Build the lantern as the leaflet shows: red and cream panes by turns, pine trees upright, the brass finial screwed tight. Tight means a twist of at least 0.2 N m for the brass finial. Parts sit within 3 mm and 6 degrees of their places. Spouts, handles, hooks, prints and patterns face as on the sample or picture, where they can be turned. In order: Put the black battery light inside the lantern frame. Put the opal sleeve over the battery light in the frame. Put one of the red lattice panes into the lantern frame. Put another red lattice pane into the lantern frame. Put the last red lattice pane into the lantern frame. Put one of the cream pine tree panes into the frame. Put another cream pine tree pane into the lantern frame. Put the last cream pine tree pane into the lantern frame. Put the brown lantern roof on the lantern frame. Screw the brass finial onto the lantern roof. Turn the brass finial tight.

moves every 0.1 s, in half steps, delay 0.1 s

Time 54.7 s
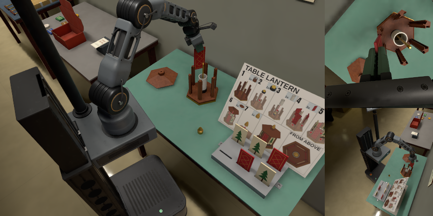C549 R531683506532594508521501402003e467593445

R500574500
R498572500
R500572500
R500560500
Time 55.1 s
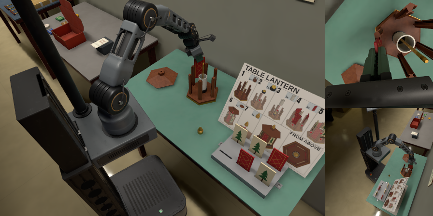C549 R530699506533594508521501402003e471599450

R500546500
R498528500
R498518500500500500512
R500508500
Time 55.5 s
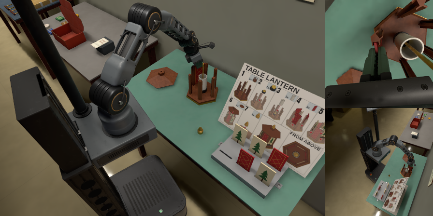C549 R530708506533594508520501402003e473604453

hold
hold
hold
hold
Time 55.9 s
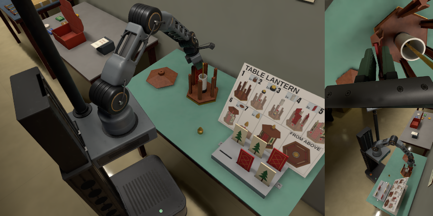C549 R530708506533594508521501402015e474605454

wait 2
R500480498
R500456498500502500500
R502428494500508500500
R503412482500516500500
